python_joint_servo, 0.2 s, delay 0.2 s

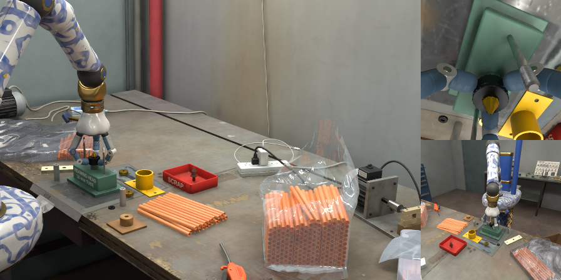R joints -20 36 7 102 -6 43 39, 482 203 67, 0 0 -100, 99 -15 -1, 29, tips 0 -23 132, 20 10 132, -20 11 132. Torso joints 480. Base. Camera -387 -1312 718, 61 72 -32, 77 -64 2
arm.servo_j([-0.346, 0.622, 0.130, 1.787, -0.105, 0.743, 0.682])
arm.gripper.move(0.029)
arm.move_thumb(0.000, -0.023, 0.132)
arm.move_index(0.020, 0.010, 0.132)
arm.move_middle(-0.020, 0.011, 0.132)
torso.move(0.480)
base.move(0.000, 0.000, 0.000)

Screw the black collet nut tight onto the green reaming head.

arm.servo_j([-0.317, 0.627, 0.169, 1.786, -0.140, 0.744, 0.545])
arm.gripper.move(0.045)
arm.move_thumb(0.000, -0.031, 0.132)
arm.move_index(0.027, 0.015, 0.132)
arm.move_middle(-0.028, 0.016, 0.133)
